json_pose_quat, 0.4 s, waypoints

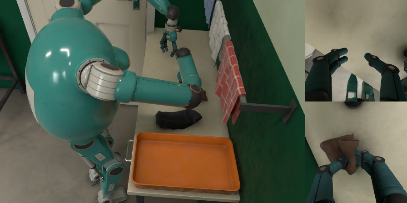R 504 -73 812, 21 -12 -97, -84 49 -25, 7, tips 0 -22 145, 12 2 146, -12 2 146. L 512 181 890, 1 -1 -100, 19 -98 1, 40, tips 0 29 146, 12 -28 146, -12 -28 147. Base. Camera -131 -856 1760, 33 61 -72, 90 -44 4
{"right": {"position": [0.504, -0.073, 0.812], "rotation": [0.062, -0.493, 0.861, -0.107], "gripper": 0.007, "thumb": [0.000, -0.022, 0.145], "index": [0.012, 0.002, 0.146], "middle": [-0.012, 0.002, 0.146]}, "left": {"position": [0.512, 0.181, 0.890], "rotation": [0.006, 0.995, 0.098, 0.004], "gripper": 0.040, "thumb": [0.000, 0.029, 0.146], "index": [0.012, -0.028, 0.146], "middle": [-0.012, -0.028, 0.147]}, "base": [0.000, 0.000, 0.000]}

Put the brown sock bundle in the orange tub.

{"right": {"position": [0.513, -0.088, 0.903], "rotation": [0.066, -0.493, 0.861, -0.109], "gripper": 0.000, "thumb": [0.000, 0.000, 0.136], "index": [0.012, -0.013, 0.138], "middle": [-0.012, -0.014, 0.137]}, "left": {"gripper": 0.041, "thumb": [0.000, 0.030, 0.146]}}
